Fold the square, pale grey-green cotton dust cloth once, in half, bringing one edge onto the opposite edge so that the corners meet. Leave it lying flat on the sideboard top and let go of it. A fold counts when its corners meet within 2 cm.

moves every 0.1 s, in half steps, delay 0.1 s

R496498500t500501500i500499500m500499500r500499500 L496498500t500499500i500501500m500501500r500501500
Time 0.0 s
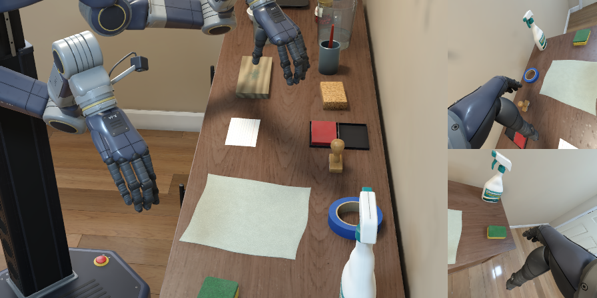C534 R457682488500600500562500422096t515488623i521606624m504606625r487607622l472604602e417684556 L524679585500600500438500578096t515512623i521394624m504394625r487393622l472396602e492679661

R510504507502496498500t500509501i500491501m500491500r500491500l500493504 L494506492498496500500t500491501i500509501m500509500r500509500l500507504
R533514520502488496500t500511501i500487501m500488500r500488500l500491505 L489520479496488500500t500489501i500513501m500512500r500512500l500509505
R554526531504480496500t500515501i500486501m500488500r500488500l501491504 L486534467494480502500t500485501i500514501m500512500r500512500l500509504
R568534538506474494500t500513500i500488500m500488500r500488500l501490504 L484546461492476502500t500487500i500512500m500512500r500512500l501510504
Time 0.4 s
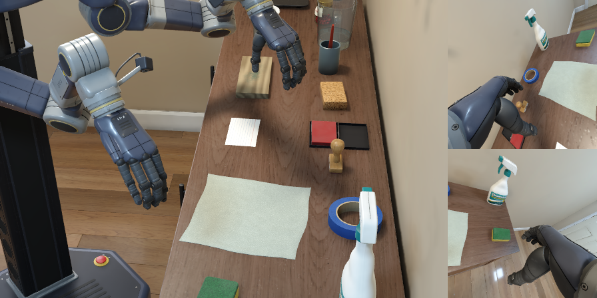C534 R464685492502600502569500427079t515499624i521593626m504595625r487595622l472596607e416685558 L522683580499600497431501572080t515501624i521407625m504405625r488405622l472404607e492682659

R574540542506472494500t500513500i500489500m500488500r500488500l500492503 L484552459492474502500t500487500i500512500m500512500r500512500l501508503
R574542542506474494500t500513500i500489500m500488500r500488500l500487502 L482554461492474502500t500487500i500511500m500512500r500512500l500513502
R572546542506474492500t500512500i500488500m500488500r500488500l500487500e499504512 L484556465492474502500t500488500i500511500m500512500r500512500l500513500e491536484
R568550540506472492500t500501500i500499500m500500499r500494500l500494499e498504508 L484558467492472500500t500499500i500501500m500500499r500506500l500507499e489536485
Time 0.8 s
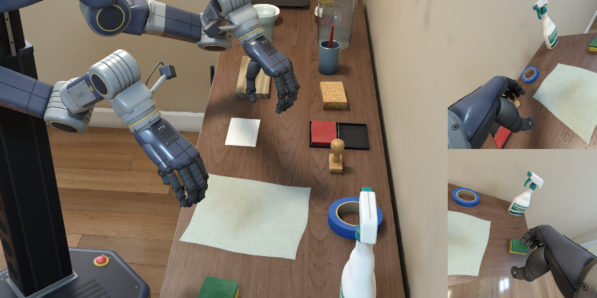C534 R481695501505600508582500443049t515515624i521579626m504580625r488580622l473581610e416687560 L519696571498600491418503557049t515485624i521421626m504420625r488419622l473419610e490691655

R566554538506472492500t500506499i500497499m500499499r500494500l500496499e498506500 L486560471492472500500t500494499i500503499m500501499r500506500l500504499e487542483
R564560535506474492500t500502500i500497500m500495500l500498500 L488562473490474503500t500498500i500503500m500505500l500502500e481548483
R560566531506474492500m500496501 L489564477492474502500m500504501e479546485
R554572529506472492500t500501500m500496500 L489566481492474502500t500499500m500504500e475544485
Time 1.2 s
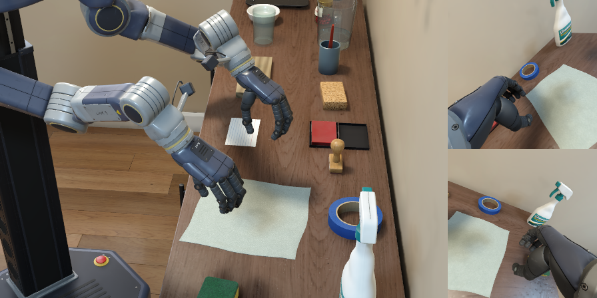C534 R497709509508599513593498462041t515519624i521574625m504576625r488575622l473577609e415688559 L517710565499599484408505538042t515481624i521425625m504424625r488425622l473423609e487700651

R541566524506476494500t500503500m500500499 L491558486492476502500t500497500m500499500e475540489
R527552515504482494500t500508499i500496499m500498499 L494544492494482502500t500491499i500504499m500502499
R512530507502490496500t500502500i500499500m500500501 L494524496498490500500t500498500i500502500m500501500
Rt500498500i500501500m500498501 L496508498t500502500i500499500m500502500
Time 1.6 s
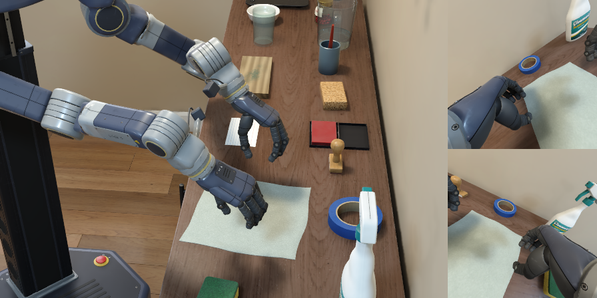C534 R504721514509598518597496476034t515524624i521571625m504575625r488575622l473577609e415689556 L516721562500598480403505525034t515476624i521428625m504425625r488425622l473423609e482707649

R496500500500500498500
hold
hold
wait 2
R494496498 L496496502
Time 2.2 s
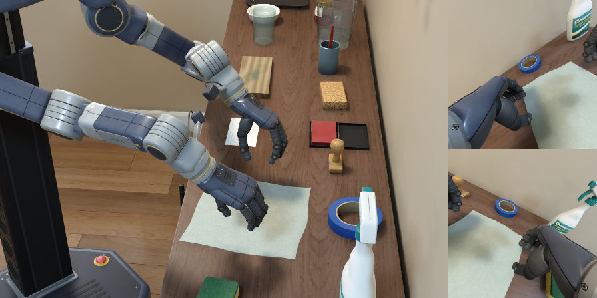C534 R504721514510598518597495476039t515520624i521574625m504574625r488575622l473577609e415689556 L516721562500598480403505525039t515480624i521426625m504426625r488425622l473424609e482707649

hold
L496496500
hold
hold
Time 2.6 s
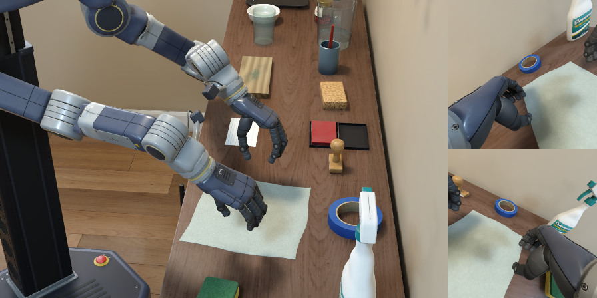C534 R504721513510598518597495476039t515520624i521574625m504574625r488575622l473577609e415689556 L516720562500598480403505525039t515480624i521426625m504426625r488425622l473424609e482707649

R498524500 L496524500
R496548498 L496550498
R496554498 L496554498
R496546500 L498546498e478518509
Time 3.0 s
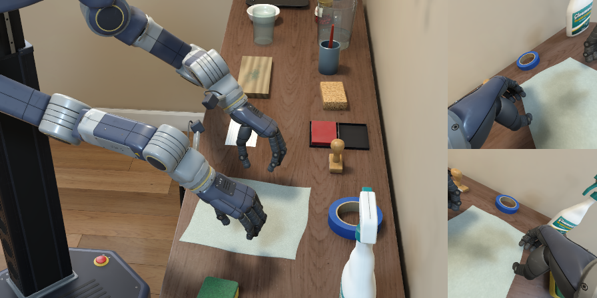C534 R504729513509598518597495476039t515520624i521574625m504574625r488575622l473577609e413693555 L516729562500598480403505525039t515480624i521426625m504426625r488425622l473424609e478712650

R496540500 L498540500e482512509
R498534502 L498536502e482514507
R498528502 L496530502e484512503
R496522500 L496522500
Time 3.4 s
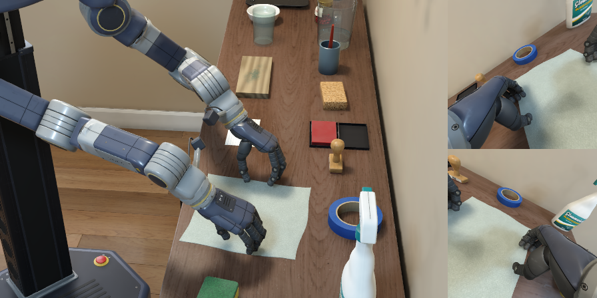C534 R504737513510598518597495476039t515520624i521574625m504574625r488575622l473577609e412695555 L516737562500598480403505525039t515480624i521426625m504426625r488425622l473424609e474715652

R496512500 L498512500
hold
hold
hold
R494504500t500504501i500495500m500495500r500495500l500495500 L496504500t499496500i500505500m500504500r500505500l500505500
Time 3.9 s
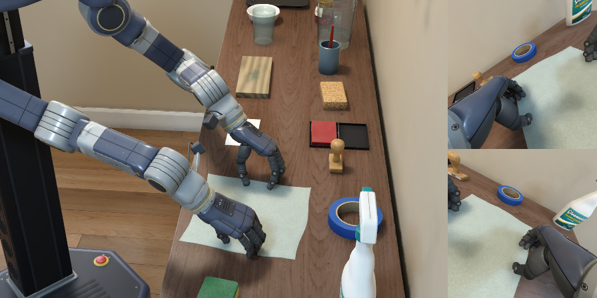C534 R503738513510598518597495476038t515520624i521574625m504574625r488575622l473577609e412696555 L516738562500598480403505525039t516480624i521426625m504426625r488425622l473424609e473715652

R492506502 L494506500
R492506502i500495500m500495500r500495500l500495500 L492506500i500505500m500504500r500505500l500505500
R492506502t499505500i500495500m500495500r500495500l500495500 L492506502t500497500i500505500m500504500r500505500l500505500
R492506502t499505500i500495500m500495500r500495500l500495500 L494506500t500498501i500505500m500504501r500505500l500505500
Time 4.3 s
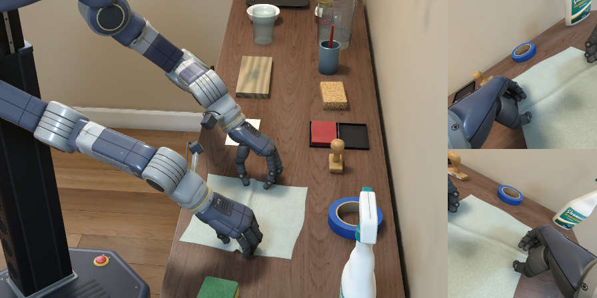C534 R502738513510598518597495476028t516525625i521568626m504568625r488569622l472571609e411697555 L514739562500598480403505525030t515476624i521432625m504430625r488431622l472430609e472716652

R492506502t499505500i500495500m500495500r500495500l500495500 L494506500t500498501i500505500m500504501r500505500l500505500
R492506502t499506500i500494500m500495500r500495500l500495500 L492506500t500497501i500505500m500504501r500505500l500505500
R492506502t499506500i500494500m500495500r500495500l500495500 L490506501t500496500i500505500m500505500r500505500l500505500
R492506502t499506500i500494500m500495500r500494500l500495500 L490506501t499495500i500506500m500505500r500505500l500505500
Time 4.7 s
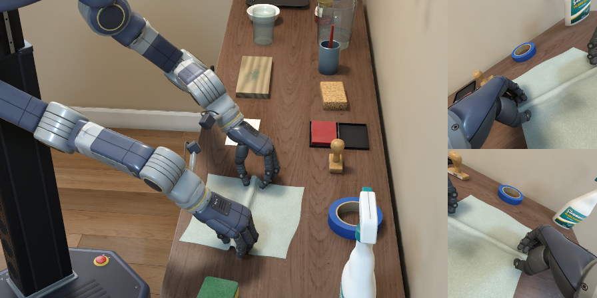C534 R501738514510598518597495476016t515530625i521561626m504562625r488562622l472564609e411698556 L514738562501598480403506525020t515472624i521438626m504435625r488438622l472436609e472716652

R492506502t500507499i500494500m500495500r500494500l500495500 L490506501t500495500i500506500m500505500r500505500l500505500
R490506503t500507499i500494500m500495500r500494500l500495500 L490506503i500506500m500505500r500505500l500505500
R490506503t500507499i500494499m500496500r500494500l500495500 L492506502t500496500i500506500m500505500r500505500l500505500
R490506503i500494499m500496500r500494500l500495500 L492506502t500495500i500506500m500504500r500505500l500505500
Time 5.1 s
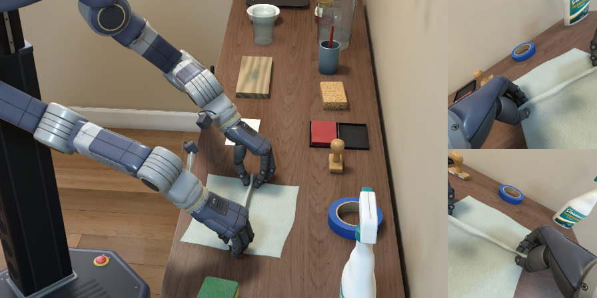C534 R500738514510598517597494476002t516537624i521554626m504555625r488555622l472558609e410699558 L512738563501598480403506525009t516467624i521445626m504442625r488443622l472442609e471716653

R490506505t499504500i500494499m500496500r500494500l500495500 L490506501i500506499m500504500r500505500l500505500
R490506505t499504500m500496500r500494500l501495500 L488506501t499495500i500507498m500504500r500505500l500505500
R490506503t500505500i500494499m500496501r500495500l501495500 L488506503t499495500m499504501r500505500l501505500
Rm500496500l500496500 Lt500494500m499504501r500505500l501504500
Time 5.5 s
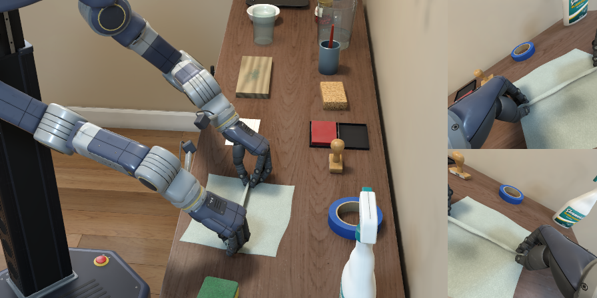C534 R499738514510598517597494476000t515538625i522552626m504552625r487548622l472552609e410700559 L511738563501598480403506525000t515463625i521449626m504447625r488449622l472448609e470717653

Rt500503499m500495500l500497500 Lt500493500i500501500m500504501r500504500
R494508502t500509497m500499499 Lt500497499m500505500
Rt501516495i499493497m500498498 Lt500493498i499505499m500501500
Rt501521493i498490496m500497498 Lt500487496i499509497m500502499
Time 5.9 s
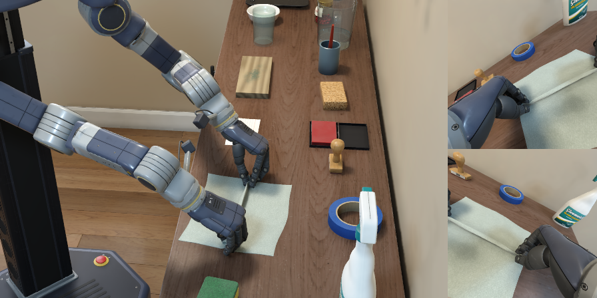C534 R499738514510598518597494476000t515537626i522550625m504550625r488547622l472549609e410700559 L511738563501598480403506525000t515462626i522448626m504450625r488453622l473451609e470717653

Rt501521493 Lt501481494i499511496m500502499
Lt501481493m500503499
hold
R496504500 L496504500t501481493i497512496
R496492500 L496492500
R496476500 L498476500
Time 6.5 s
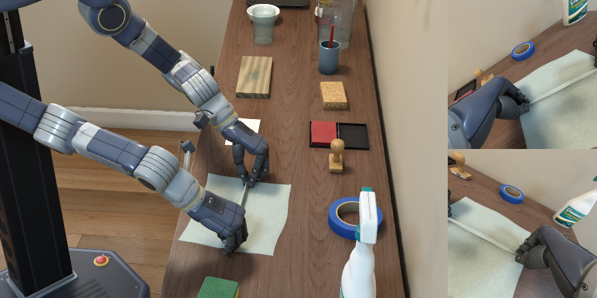C534 R499738514510598518597495476000t515537626i521550625m504550625r488547622l472549609e410700559 L511738563500598480403505525000t515461625i522448626m503450625r488453622l473451609e470717653

R498454500500500498500t502518494i500491497m500497499 L500454500498500498500e524482497
R500442502500500494500t501514496i500493498m500498499 L500442502498500496500e530476496
R506436504498500492500t501512497i500494498m500499500 L504438504498500492500e530476494
R512436503497500490500e514474505 L512436503497500490500e528476494
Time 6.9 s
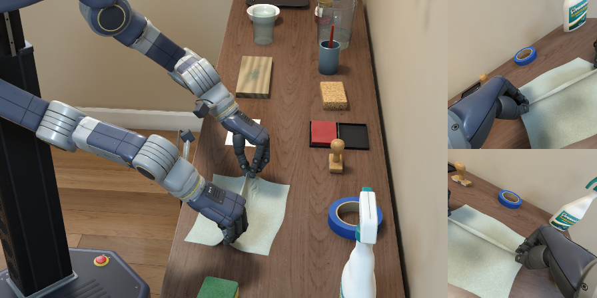C534 R499728514512598518597492476000t515538626i522551626m504549625r487547622l472549609e411697560 L512728563502598479403507524000t514461625i521448626m503451625r488453622l473451609e476712652

R526436505497500488500m500499499 L526438505497500488500e526474499
R538442508497500486500t500512496 L538440508497500486500e522474503
R543452510497500486500 L545450510495500484500e516478507
R542462508495500484500 L544462508495500484500e509486512
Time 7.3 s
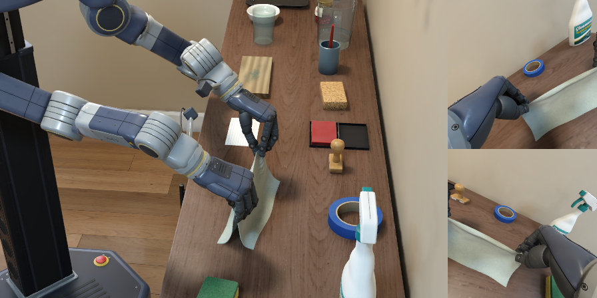C534 R507715516521596515596483476000t515538626i522551626m504550625r487547622l472549609e415690560 L519715564512597477405517524000t514461625i521448626m503451625r488453622l473451609e481707653

R542474508495500484500 L543474510497500484500e501492512
R538482508497500484500 L541482510497500486500e497496512
R522490505t500513496i498493497 L524490507497500490500
Rt500512497
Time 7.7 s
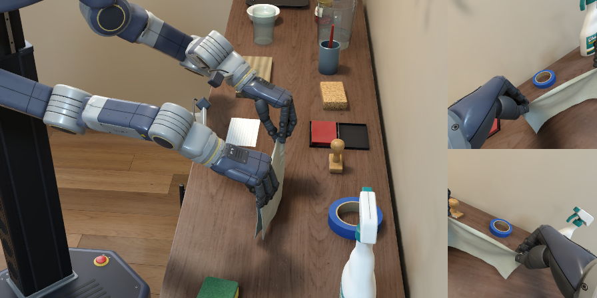C534 R517710517531594513593472477000t515538626i522551626m504550625r487547622l472549609e416688559 L529710566522594474407528524000t514461625i521448626m503451625r488453622l473451609e481706655

R498498500
R496498500
Rt501512496
hold
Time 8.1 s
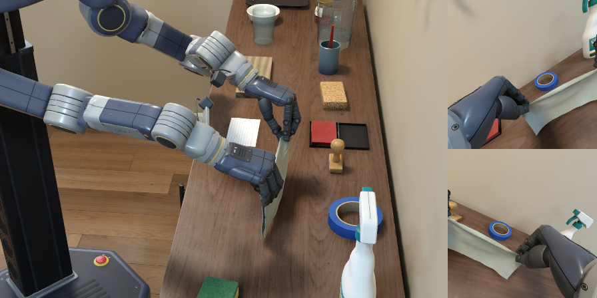C534 R517710517532594513593472477000t514538626i521551626m504550625r487547622l472549609e416687559 L529710566523594474407529524000t514461625i521448626m503451625r488453622l473451609e481706655

Ri500493498
hold
hold
R486506503498500496500 L486506503498500496500
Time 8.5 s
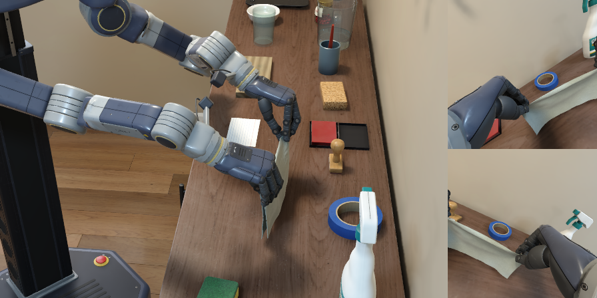C534 R517710517532594513593472477000t515538626i522550626m504550625r487547622l472549609e416687559 L530710566523594474407529524000t514461625i521448626m503451625r488453622l473451609e481706655

R472516506498500492500 L474516505498500494500
R460524510498500492500 L460522510498500492500
R451528513498500492500 L451528513498500492500e453534517
R443534515500500492500 L443536513500500492500e443536519
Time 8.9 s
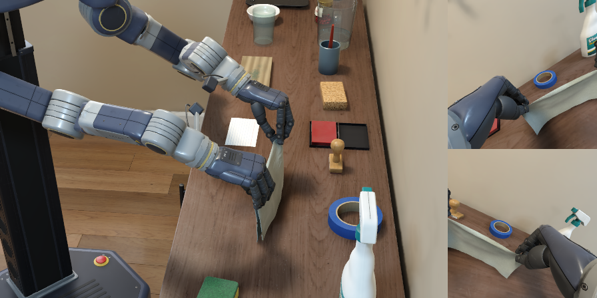C534 R511714519536592511591467477000t515538626i522550626m504550625r487547622l472549609e411698566 L524714568527592472409534523000t514461625i521448626m503451625r488453622l473451609e472713658

R441540515500500492500t501513496 L441540515500500492500e431538520
R441546513498500492500t501515495i499492497m501498499 L441542515498500492500e423532526
R441548515498500492500t501513496i499493497 L441546513498500492500e440510539
R445546515497500490500t501514495 L445546513497500490500e473482550
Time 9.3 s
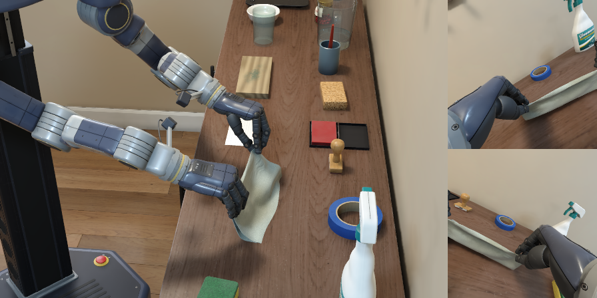C534 R499724522542590510589460478000t515538626i522550626m504550625r487547622l472549609e400711574 L511723571533590471411540522000t514461625i521448626m503451625r488453622l473451609e457719665

R451546513497498490500t501512497i499494498m500499500 L449546513497500490500e499464550
R459542510500498492500 L455544511500500492500e512464537
R464536508500500492500 L462538508500500494500e515470523
R474528505 L474528505500500496500e515480513
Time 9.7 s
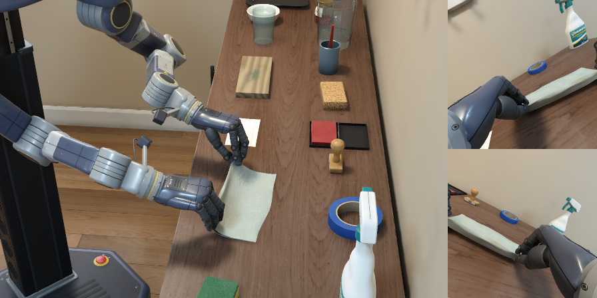C534 R489733524549587509586454479000t515538626i522551626m504550625r487547622l472549609e387721576 L501733573539587470414546521000t514461625i521448626m503451625r488453622l473451609e458712673

R484518503500500498500 L484518503500502498500e514486507
R492508502 L490508501e510492503
L496502502500500500500
hold
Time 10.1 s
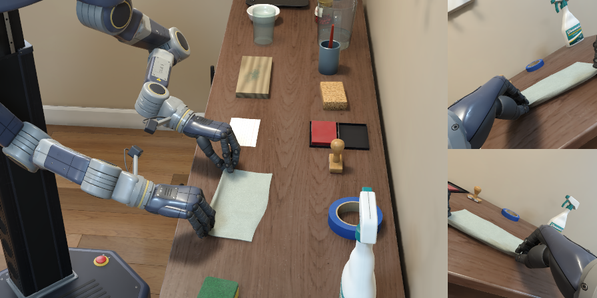C534 R486737525550586508585452479000t515538626i522551626m504550625r487547622l472549609e385723577 L498737574541586469415548522000t514461625i521448626m503451625r488453622l473451609e459710674

hold
R496498500502500508500 L496498500502500508500t502481493e520492495
R494496500503500518500t500505498i499499500m500503500r499506500l499505501 L496496500505500518500t502489495i500505498m501498499r499495501l498495501e538480492
R494496500505500524500t500495498i499509500m500511500r500512500l498512501 L494496500505500524500t501503498i500492500m500489500r499487501l498489501e545474489
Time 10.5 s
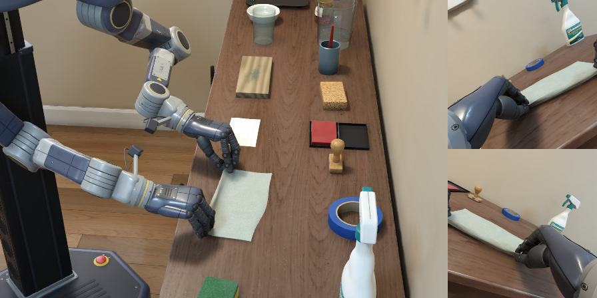C534 R486737525546588509587456478000t515538626i522551626m504550625r487547622l472549609e387721577 L498737574537588470413544522000t514461625i521448626m503451625r488453622l473451609e463707674

R494496502508500528500t500487499i499514500m500513500r500523502l499520500 L492496502508500528500t501512499i500485500m500481501r499480500l499483500e545472489
R490494503508500532500t500485499i499516500m500511499r500517501l500518500 L490494503510500530500t501515500i500483500m500484501r500484499l501482500e533482488
R488494503508500532500t500490500i500512499m500510500r500510499l501510499 L488494503508500532500i500486499m500490500r501490499l501489499e521490487
R488496503508500532500r500503498l502504499 L488498503508500534500t500505500i500495499r501496500l501494499e519494487
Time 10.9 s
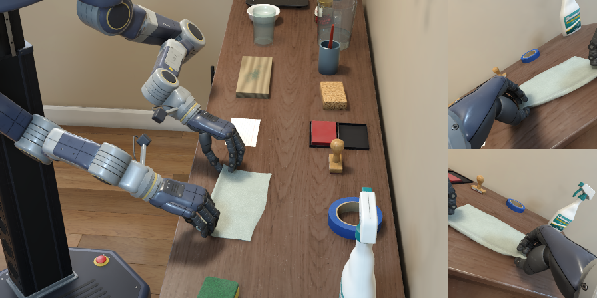C534 R484736526526596514595478476022t515527624i521566626m504563625r487568623l471569610e396715575 L496736574517596476405522524024t515473624i521434626m504433625r487434622l472432610e471703671

R490500503508500532500i500502499l501501499 L488500503508500532500m500499500e519494485
R490502501506500528500 L488502501508500528500r500499500
R490504501505500524500 L490504501505500524500
R492502502505500514500 L492504502503500514500
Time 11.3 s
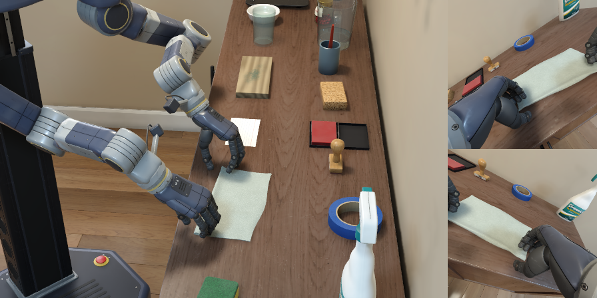C534 R481737526504598519597501475029t515525624i521569625m504569625r487569621l472571609e402709572 L493737575494598481403499524029t515475624i521431625m504431625r487431622l472429609e474702668

L494500502
R496486500498498496500 L496486502500500498500
R496466500498498492500 L494466500500500492500
R492440502497500486500 L492440500497500484500
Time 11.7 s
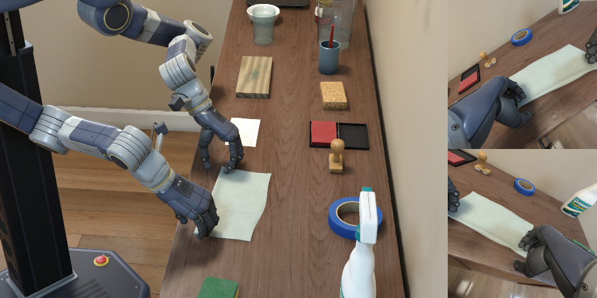C534 R480735526501598520597503476029t515525624i521569625m504569625r487569621l472571609e403708572 L493735575491598482403496524029t515475624i521431625m504431625r487431622l472429609e475702668

R488420503495500478500e501494518 L488420503495500478500e522482491
R484416505495500478500e501492520 L482416505495500478500e527478486
R480422505495500480500e501494514 L480422505495500480500e529480480
R482440505495500482500e499498510 L482442503495500482500e525486481
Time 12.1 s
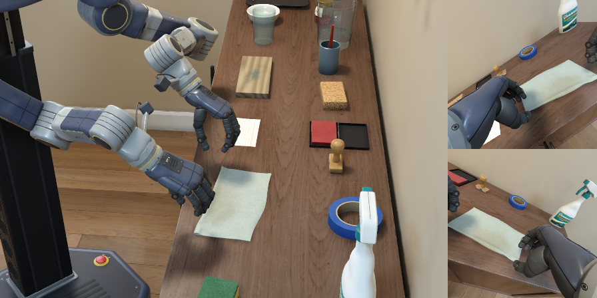C534 R478718527516597517596488476029t515525624i521569625m504569625r487569621l472571609e402707576 L491718576506597478404512524029t515475624i521431625m504431625r487431622l472429609e481698665

R484462503497500488500 L486462503497500486500
R490482503500500494500 L492480500
hold
R498498500
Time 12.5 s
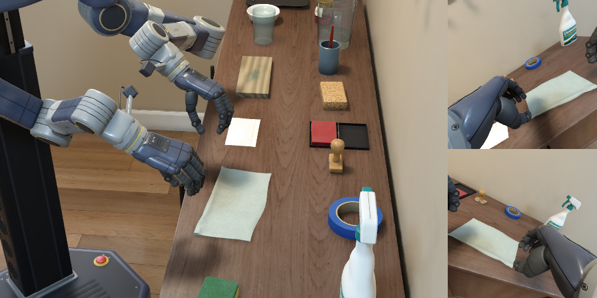C534 R476711528524596515595480476029t515525624i521569625m504569625r487569621l472571609e402708577 L489711576514596476405520524029t515475624i521431625m504431625r487431622l472429609e484696662

hold
hold
hold
hold
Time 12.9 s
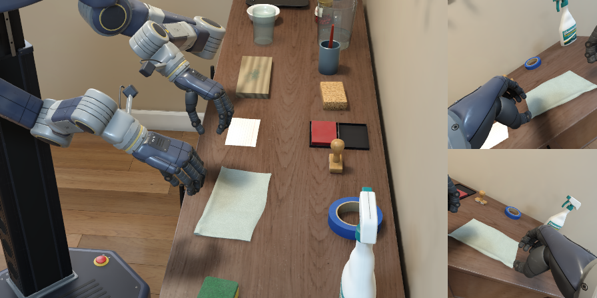C534 R477711528524596515595480476029t515525624i521569625m504569625r487569621l472571609e402707577 L489711576514596476405520524029t515475624i521431625m504431625r487431622l472429609e483696662

hold
hold
hold
hold
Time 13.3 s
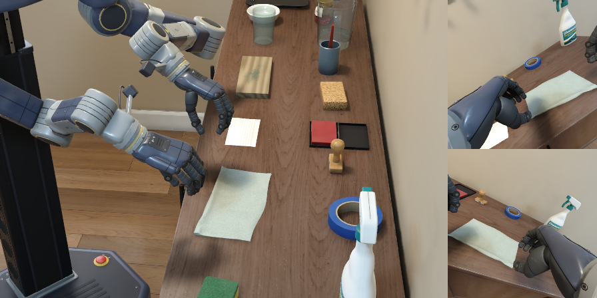C534 R477711528523596515595480476029t515525624i521569625m504569625r487569621l472571609e402707577 L489711576514596476405520524029t515475624i521431625m504431625r487431622l472429609e483696662

done
